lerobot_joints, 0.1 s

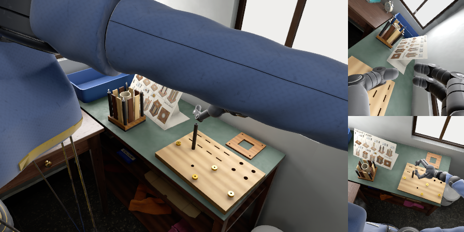R joints 60 77 -94 116 -8 15 101, 661 -270 1063, 40 81 -44, 75 -2 66, 29, tips 0 -27 159, 15 25 160, -15 25 160. Torso joints 910. Camera -178 -670 1611, 70 44 -56, 56 -83 5
{"j1.pos": 60.2, "j2.pos": 77.1, "j3.pos": -93.9, "j4.pos": 116.3, "j5.pos": -8.0, "j6.pos": 15.1, "j7.pos": 101.1, "grip.pos": 19, "thumb_x.pos": 0.0, "thumb_y.pos": -27.0, "thumb_z.pos": 158.7, "index_x.pos": 15.2, "index_y.pos": 25.0, "index_z.pos": 160.0, "middle_x.pos": -15.2, "middle_y.pos": 25.0, "middle_z.pos": 160.1, "t1.pos": 910.3}

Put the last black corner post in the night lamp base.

{"j1.pos": 64.8, "j2.pos": 76.1, "j3.pos": -94.4, "j4.pos": 115.6, "j5.pos": -16.4, "j6.pos": 15.9, "j7.pos": 95.0, "grip.pos": 19, "thumb_x.pos": 0.0, "thumb_y.pos": -27.5, "thumb_z.pos": 158.8, "index_x.pos": 15.2, "index_y.pos": 24.7, "index_z.pos": 160.3, "middle_x.pos": -15.2, "middle_y.pos": 25.0, "middle_z.pos": 160.0, "t1.pos": 909.7}
